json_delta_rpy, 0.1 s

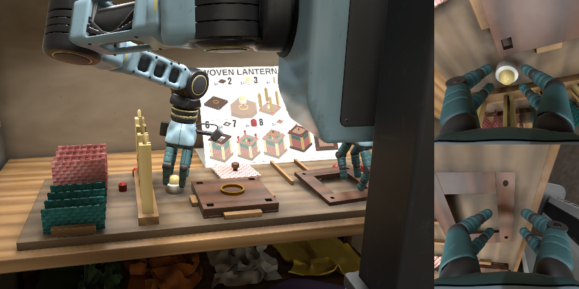R 350 -113 69, 2 0 -100, -98 -19 -2, 46, tips 19 -31 131, 19 31 131, -19 31 131, -19 -31 131. L 453 287 57, 3 14 -99, -98 19 0, 45, tips 19 31 131, 19 -30 131, -19 -30 131, -19 30 131. Base. Camera -502 333 414, 95 -14 -28, -15 -99 0

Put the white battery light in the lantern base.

{"left": {"position": {"x": -0.1, "y": 0.7, "z": -3.1}}}
